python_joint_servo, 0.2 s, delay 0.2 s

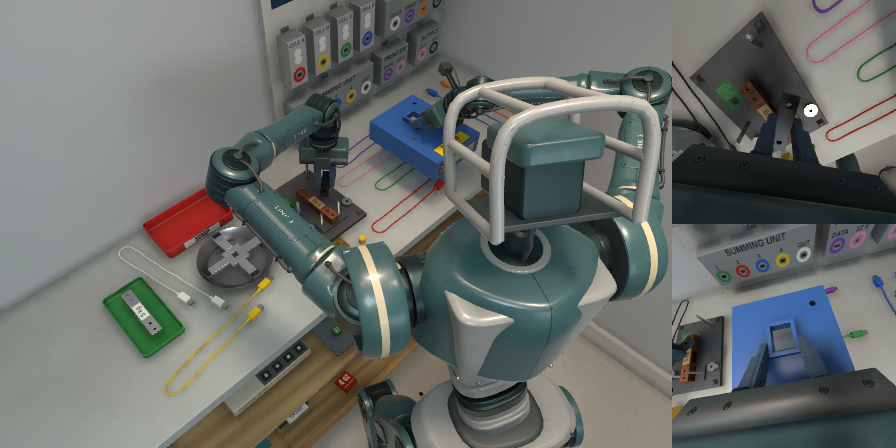R joints 115 34 -115 101 -105 42 49, 586 -73 180, 61 34 -71, 49 -87 1, 41. L joints 108 35 -114 87 -74 79 29, 517 187 100, -1 0 -100, -31 -95 0, 21. Torso joints 363. Base. Camera -384 357 1003, 64 -14 -76, -23 -97 -2
right.servo_j([1.999, 0.601, -2.001, 1.767, -1.838, 0.728, 0.857])
right.gripper.move(0.041)
left.servo_j([1.891, 0.609, -1.983, 1.519, -1.288, 1.371, 0.514])
left.gripper.move(0.021)
torso.move(0.363)
base.move(0.000, 0.000, 0.000)

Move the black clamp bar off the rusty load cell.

right.servo_j([2.001, 0.602, -2.001, 1.770, -1.838, 0.729, 0.858])
right.gripper.move(0.031)
left.servo_j([1.778, 0.499, -2.036, 1.299, -1.283, 1.275, 1.153])
left.gripper.move(0.000)
